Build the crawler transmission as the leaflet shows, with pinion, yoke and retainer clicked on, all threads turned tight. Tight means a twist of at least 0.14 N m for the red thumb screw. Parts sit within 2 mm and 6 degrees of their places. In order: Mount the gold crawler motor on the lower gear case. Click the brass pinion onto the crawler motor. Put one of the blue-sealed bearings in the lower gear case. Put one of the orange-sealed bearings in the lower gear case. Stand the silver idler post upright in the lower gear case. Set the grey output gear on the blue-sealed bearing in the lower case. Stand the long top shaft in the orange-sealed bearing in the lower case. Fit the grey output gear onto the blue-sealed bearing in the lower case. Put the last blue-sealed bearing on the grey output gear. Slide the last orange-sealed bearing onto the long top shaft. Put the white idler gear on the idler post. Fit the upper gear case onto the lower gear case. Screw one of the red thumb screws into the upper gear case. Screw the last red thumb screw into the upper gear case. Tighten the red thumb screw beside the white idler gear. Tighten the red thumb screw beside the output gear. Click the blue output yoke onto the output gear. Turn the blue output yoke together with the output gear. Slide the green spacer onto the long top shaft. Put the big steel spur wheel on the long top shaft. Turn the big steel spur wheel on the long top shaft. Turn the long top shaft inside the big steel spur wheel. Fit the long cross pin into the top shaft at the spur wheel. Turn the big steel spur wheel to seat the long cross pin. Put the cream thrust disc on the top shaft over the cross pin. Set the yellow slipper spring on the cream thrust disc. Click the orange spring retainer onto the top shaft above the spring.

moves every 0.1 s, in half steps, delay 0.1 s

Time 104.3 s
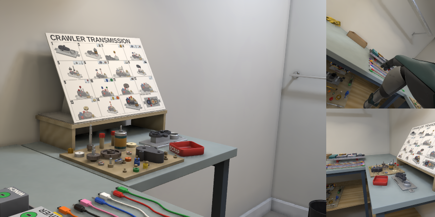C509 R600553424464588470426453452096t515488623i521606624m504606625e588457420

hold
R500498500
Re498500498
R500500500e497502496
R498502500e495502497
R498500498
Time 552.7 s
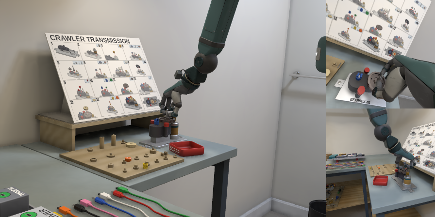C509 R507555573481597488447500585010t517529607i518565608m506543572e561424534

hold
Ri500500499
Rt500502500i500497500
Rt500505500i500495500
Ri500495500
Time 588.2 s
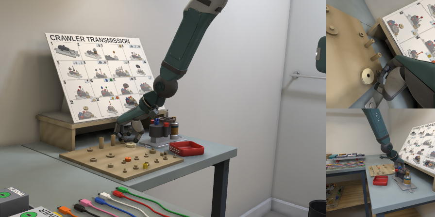C509 R477576554500599513405496532000t518541604i519554605m506544568e544449521

R506502499479526507500t499497503i499503503m500500503
R504502500487518505500i499503503
hold
Rm500500502
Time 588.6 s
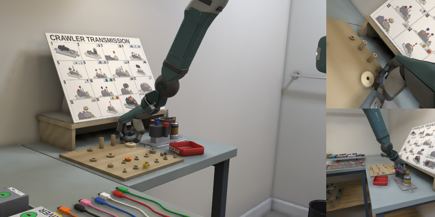C509 R477576554497600503411496545000t518538606i519555606m506543570e545448522

Ri499503503m500500502
Rm500500502
Rm500500502
Ri499503503m500500502
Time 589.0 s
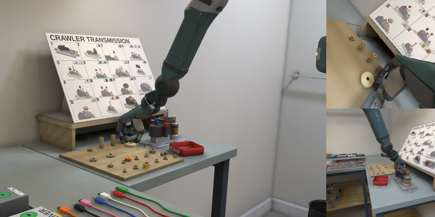C509 R477576554497600503411496545000t518538607i519555607m506543572e545448522

hold
Ri499504503
hold
hold
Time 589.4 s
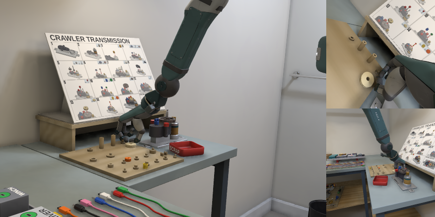C509 R477576554497600503411496545000t518538607i519556607m507543574e545448522

hold
Ri499503503
R503504501
R503502501
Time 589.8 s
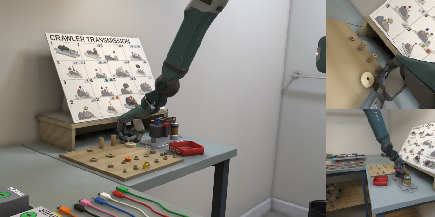C509 R477576554497600504411496545000t518538607i519556608m507543574e545448522

R501500502
R501498502
R500496500
hold
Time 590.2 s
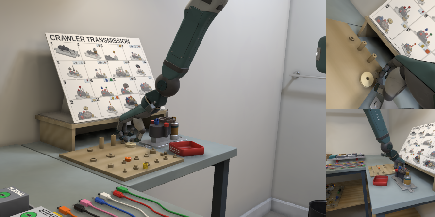C509 R477575554498600503410496544000t518538607i518558610m506543574e545447522

Ri500499499
Ri501498498
hold
R501496502t500496500i500503499
R507484505
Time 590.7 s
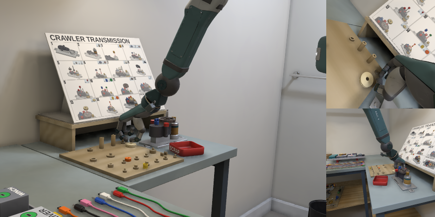C509 R477575554498600504410496544000t518538607i519557608m506543574e545447522

R513474507500502500500
R512476505
R506482503
hold
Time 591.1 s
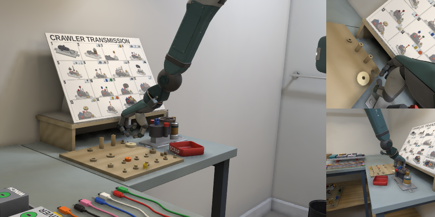C509 R479571555497600504411496545003t517534607i518561608m506543574e546442522

hold
hold
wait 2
R496508493502496499500t500497500i499502500
R492516489502494499500
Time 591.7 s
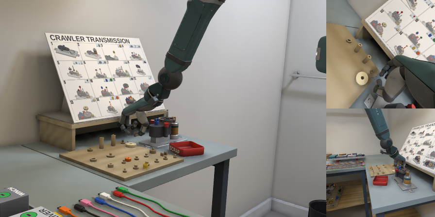C509 R479570554498600504410496544004t517533607i518561608m506543574e546442522

R489522492502496499500
R488526499
R493522504
R495516503
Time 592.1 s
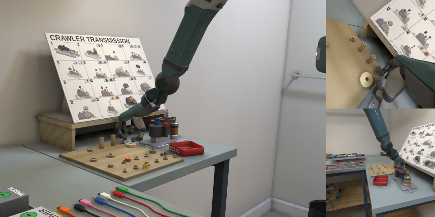C509 R477575554498600505410497543007t517531607i518563608m506543574e545447522

hold
R500504500
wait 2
Rt500505500i501494500
hold
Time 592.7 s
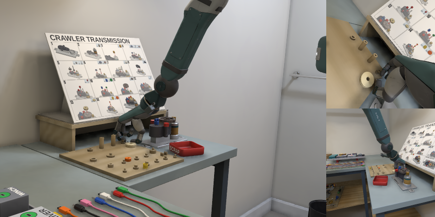C509 R477576554498600505410496543007t517531607i518563608m506543574e545448522

hold
R500504500i500494500
Rt500501500i500495500
Rt500501500i501495500
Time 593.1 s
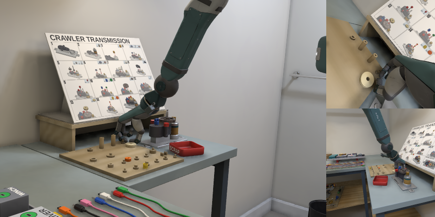C509 R477576554498600505410496543000t517536607i519556608m507543574e545449522

Rt500503500
Rt500503500i500497500
R502504499t500504500
Rt500504500
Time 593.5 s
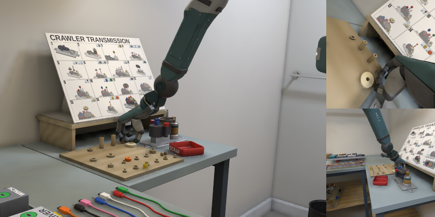C509 R477576554498600505410496543000t517538607i519552608m507543574e545449522

Rt500501499i500498499
Rt501503497i501496497m500500499
Rt501505496i501493496m500500497
Rt501506496
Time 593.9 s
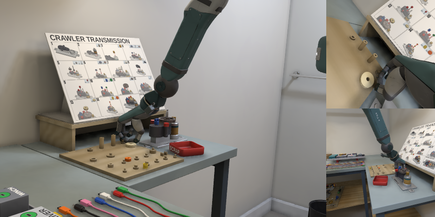C509 R477576554498600505410496543000t518539606i519552607m507543573e545449522

Rt501506497i501494497m500500497
R504494498t500503499i501497499m500500497
R507486496m500500497
R508478494500498500500
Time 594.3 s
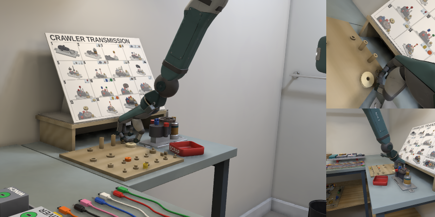C509 R477575553498600505410496543000t518539606i520552608m507543569e545447522

R508478494t500504498i500496498m500501498
R504486495t500505497i500495497m500501498
Rm500501498
Rt500506497i501494496m500500498
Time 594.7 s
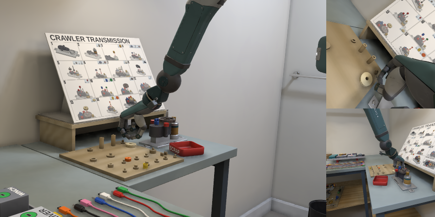C509 R478572552498600505409496542000t518539606i519552608m507544566e545444521

hold
Rt501507496m500500498
hold
R504500498
R510498481500498500500
R516496457498496501500
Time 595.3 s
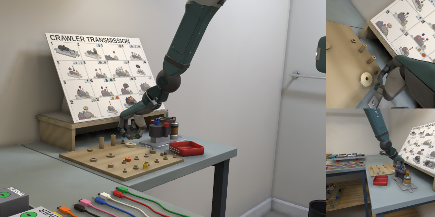C509 R479572552498600505409496542000t518539606i519552608m507544564e545443521

R508498434496494502500m500501499
R497502422496492502500
R490512430496492502500
R490522447496494502500
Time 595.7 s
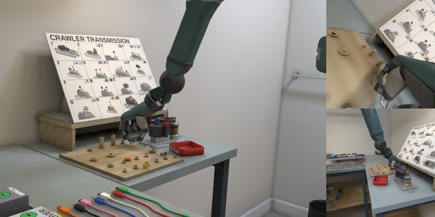C509 R480572539497600503407496538000t518539606i519552608m507545563e543441515

R493522465
R496514480
hold
R500502496
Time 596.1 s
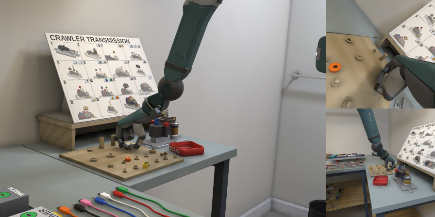C509 R478576532496600501407496536000t518539606i519552608m507545563e541444512

hold
hold
Rt500505498i501495497
Rt500502499i500498499
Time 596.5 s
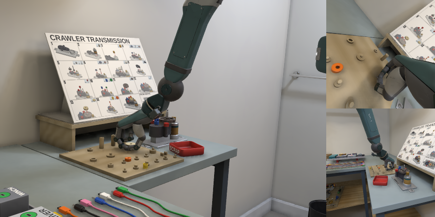C509 R478576532496600501407496536000t518539606i519552608m507545563e541444512

Rt500499500i500501500
Rt500496500i500503500
Rt500494501i499506500
R500500500500500500500t500495500i499508500m500499505
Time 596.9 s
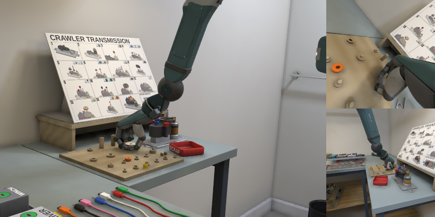C509 R478576532496600501407496536000t518537606i519553608m507545563e541444512

Rt500498500m500498507
Rm500498507
R501498502m499500506
R502486508m499500504
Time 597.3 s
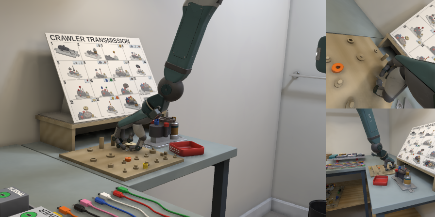C509 R478576532496600501407496536003t518534607i518561608m507543570e541444512

R505476513502502499500
R507478521m500500502
R508486523502502499500
R507492521
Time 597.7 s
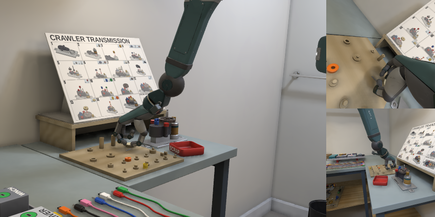C509 R479572535496600502407496537003t518534607i518561608m506543574e543440514

R506496515
hold
R501498502500500500500
hold
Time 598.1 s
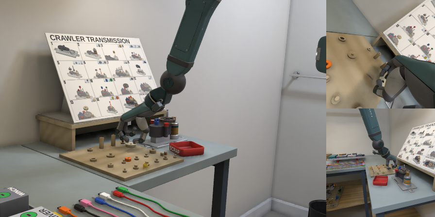C509 R480571538497600503407496537004t518534607i518561608m506543574e543440515

hold
hold
R498510488500498500500t500499500
R494520476500496500500
R495524478500496500500
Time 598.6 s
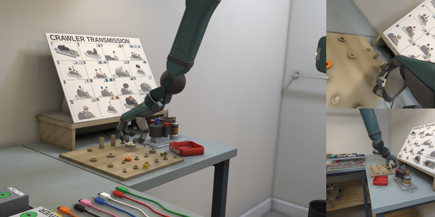C509 R480572536497600503407496536004t518533607i518561608m506543574e542441514

R499522489
R501514497
hold
hold
